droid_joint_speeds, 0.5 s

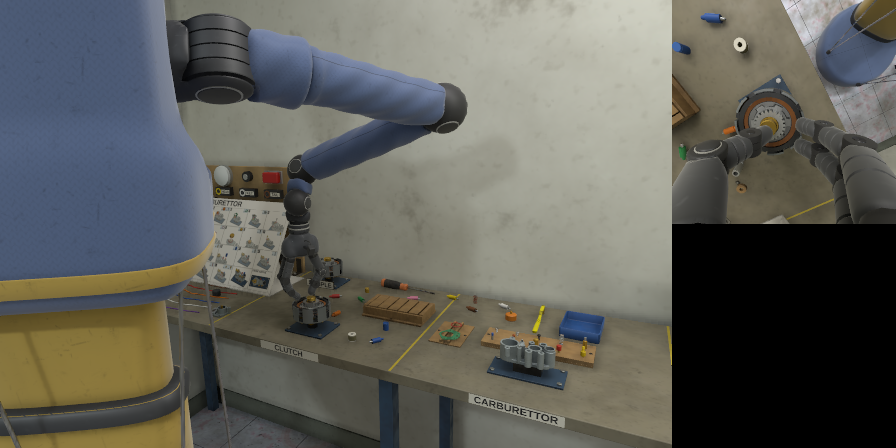R joints 71 65 -103 125 -69 -24 37, 498 -366 127, 1 0 -100, -34 94 -1, 28, tips 0 -26 177, 15 24 178, -15 25 178. Torso joints 929. Base. Camera -862 -371 632, 97 -7 -22, -8 -100 -4

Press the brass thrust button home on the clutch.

[-0.03, -0.02, -0.01, -0.02, 0.03, -0.02, -0.01, 0.81, 0.000, 0.000, 0.000, 0.000, 0.000, 0.000, 0.000, 0.000, 0.000, 0.000, 0.000, 0.000, 0.000]
